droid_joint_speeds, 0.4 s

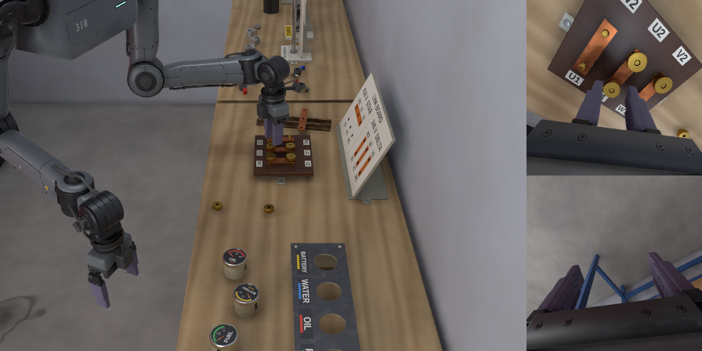R joints -30 -6 9 115 3 -85 -15, 249 -290 833, 0 0 -100, 0 100 0, 94. L joints -6 -12 33 108 -46 -99 -115, 340 337 880, 0 0 -100, 80 -60 0, 35. Torso joints 571. Base. Camera 927 -953 1775, -35 73 -59, 90 43 -1

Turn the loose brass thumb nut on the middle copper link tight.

[0.00, 0.00, 0.00, 0.00, 0.00, 0.00, 0.00, 0.00, -0.20, 0.17, -0.29, -0.05, 0.58, 0.20, 1.20, 0.63, 0.000, 0.000, 0.000, 0.000]
